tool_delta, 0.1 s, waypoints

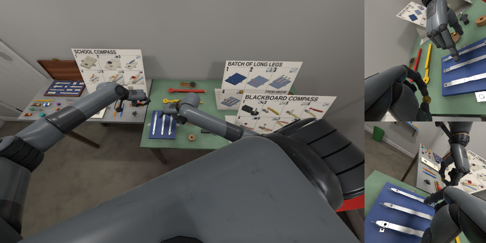R -75 627 362, -7 100 1, -92 -6 38, 70, tips 17 -12 122, 29 103 124, 6 44 75, -13 40 66. L -236 600 444, -1 99 14, -88 6 -47, 2, tips 16 -33 107, 25 -58 109, 6 -45 63, -14 -43 57. Base. Head -24 61. Camera 696, 0 88 48, 100 0 0

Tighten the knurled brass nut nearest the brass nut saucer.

R500500500500500499501t500500500i501503499m500500500r500499499 L500500500500500499498t502494498i500505497m500500500r500500500 B500500500 E503499
